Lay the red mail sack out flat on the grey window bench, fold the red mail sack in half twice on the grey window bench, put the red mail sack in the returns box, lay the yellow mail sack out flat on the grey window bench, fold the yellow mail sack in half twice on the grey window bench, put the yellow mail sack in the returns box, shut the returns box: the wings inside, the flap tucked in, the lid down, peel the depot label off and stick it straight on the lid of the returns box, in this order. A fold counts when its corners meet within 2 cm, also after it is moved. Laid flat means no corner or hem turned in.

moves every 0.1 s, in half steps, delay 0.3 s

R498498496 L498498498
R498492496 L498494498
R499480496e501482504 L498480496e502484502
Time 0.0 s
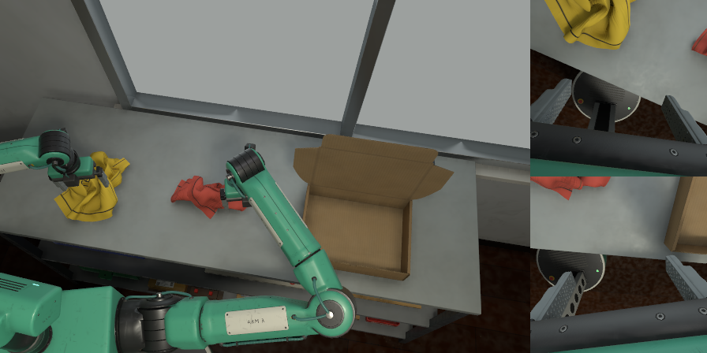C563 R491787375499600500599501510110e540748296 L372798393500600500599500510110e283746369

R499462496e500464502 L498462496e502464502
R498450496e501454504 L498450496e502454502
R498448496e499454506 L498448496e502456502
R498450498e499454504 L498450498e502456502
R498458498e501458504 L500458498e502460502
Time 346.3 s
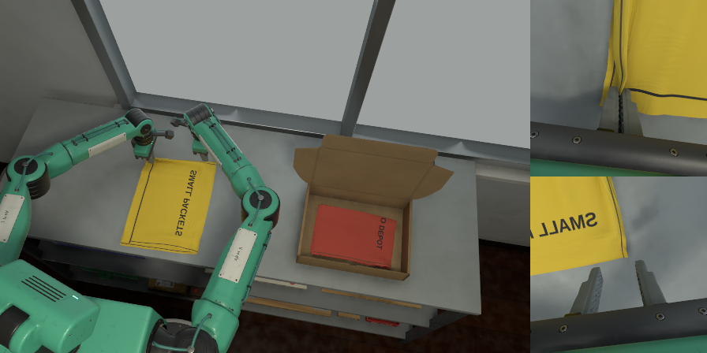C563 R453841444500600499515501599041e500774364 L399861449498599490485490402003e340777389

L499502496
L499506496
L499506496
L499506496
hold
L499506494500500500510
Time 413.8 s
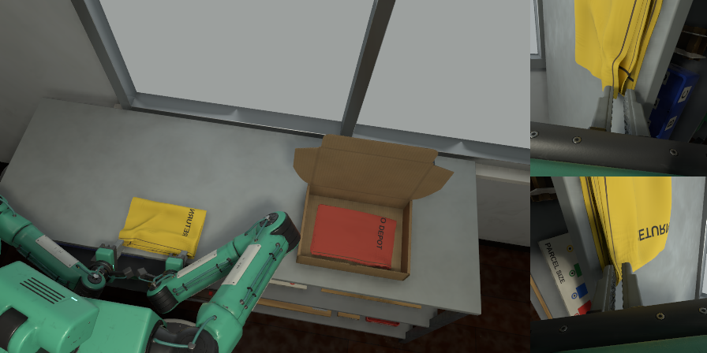C563 R438855358511566575510425565009e512790354 L384855368511562578490579439014e302800373

R503480490486502502500 L494480487482500502500
R499488494 L497490492490500501500
L499496496
hold
hold
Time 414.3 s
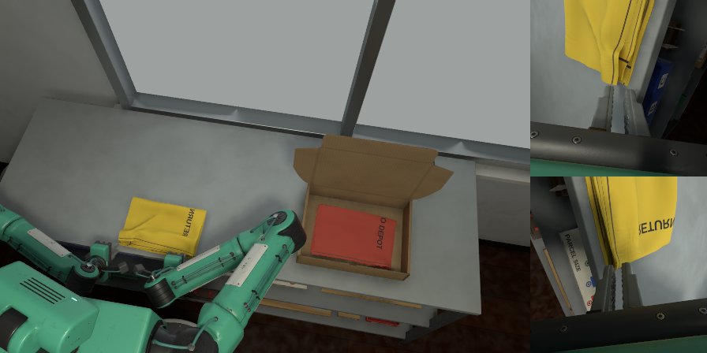C563 R438849355510577563512436576009e517785353 L383849364509576564489565425014e298794373

hold
hold
R500500498
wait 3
R502500502494500501500 L500500502494500501500
R505502505486500502500 L501500508486500504500
R508502513474500503500 L500502516474500505500
R510504517464500505503 L503502522464500505496
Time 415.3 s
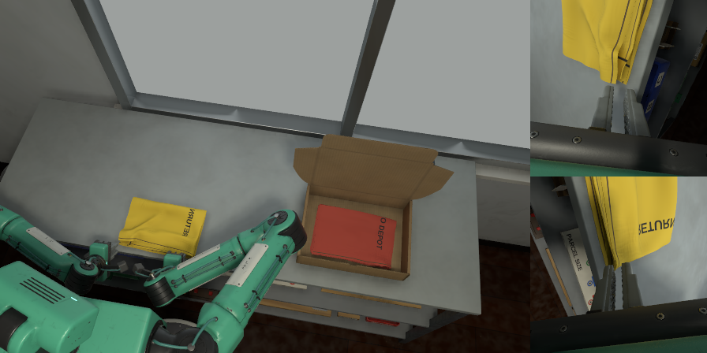C563 R438849355510577563512436576009e517784353 L383849363509577563489564424014e298794373

R511504521458500505503e542454482 L503504526458500505500
R511504523457500508495e540452483 L503504526456500506495
R511504523455500508500e532462484 L502504528454500506500
R511506521457500508495 L501504526454500506495
R508508515461500507500 L503508520460500505500e503480508
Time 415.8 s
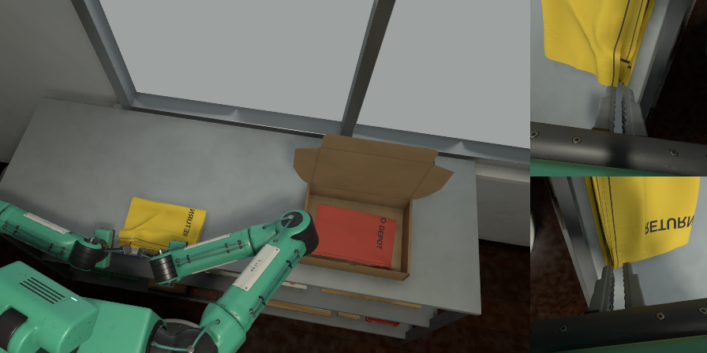C563 R441851360507593537513463592012e527774349 L383850369505592538486538409005e293784374

R507512509469500506500 L502512512468500502500e507490505
R504520499480500505500 L500520500480500503500
R501528490490500501500 L499526490490500501500
R500530486 L498530484
R498528486 L496528486
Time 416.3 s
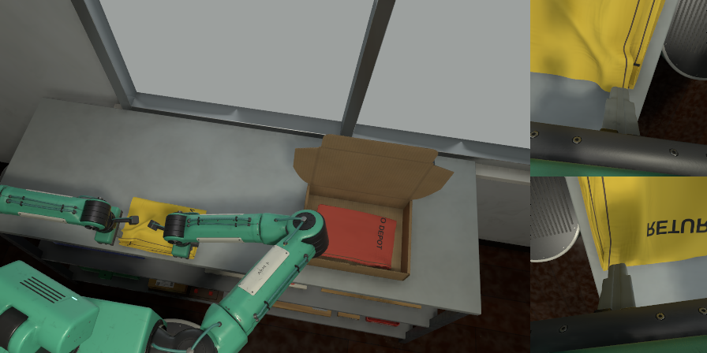C563 R443854364501600502515498599000e530772347 L384853375500600503485503401000e293780375

R498520488 L496520488
R499512492 L499514492
R499506494 L499506494
hold
hold
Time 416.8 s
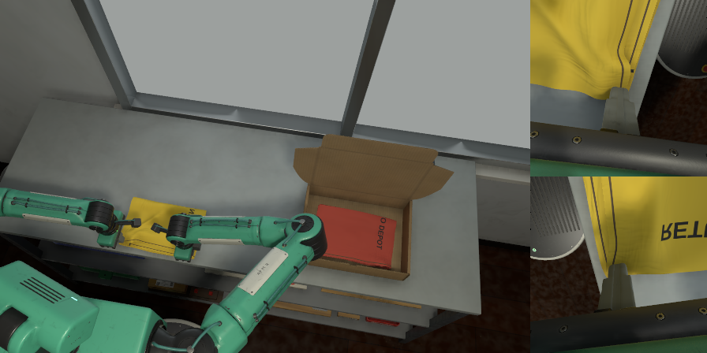C563 R443861362501600500515500599000e530776346 L383860373500600500485500401000e293784374

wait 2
R502500498 L500500500
R502502498 L500502500
R500504498 L502504498
R500504498 L502504498
R500504498 L500504498
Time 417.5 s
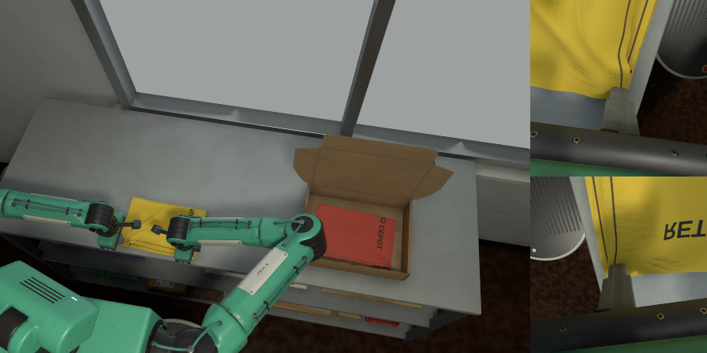C563 R443862361501600500515500599000e530777346 L383861372500600500485500401000e293784374

hold
L500504498
hold
hold
hold
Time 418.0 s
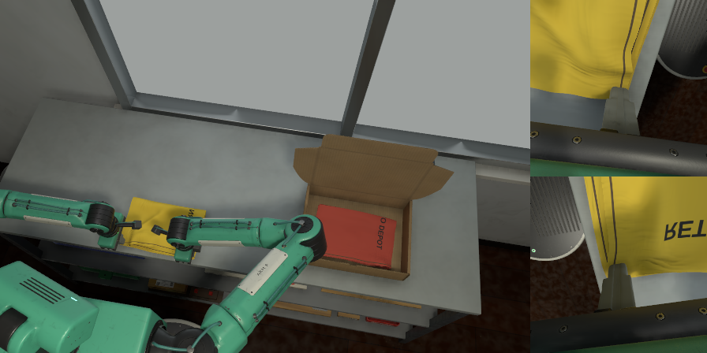C563 R443862361500600500515500599000e530777346 L383861372500600501485501401000e293785374

L500502498
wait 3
L500504498
hold
hold
R500498498 L500498498
R500490498 L500490498
R500478500 L500478500
R500468502 L500466502
R501462510 L503460510
R501460522500500500510 L508460517500500500510
R500466530 L512466527
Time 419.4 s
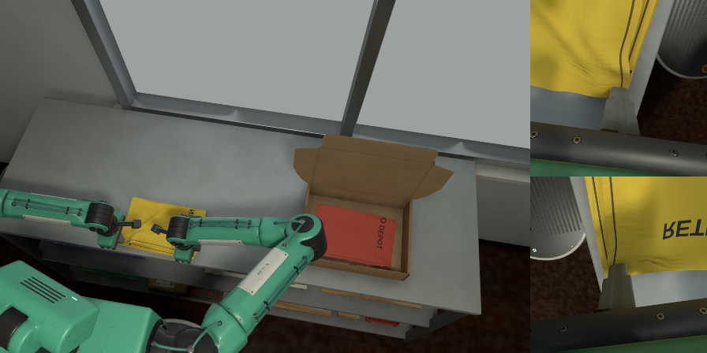C563 R443859362500600500515500599000e530775346 L383858373500600501485500401000e293783374

R500472532500500500516 L510472529500500500525
R502478528 L507478525
R500486518 L506486515
L503494506
R500496500
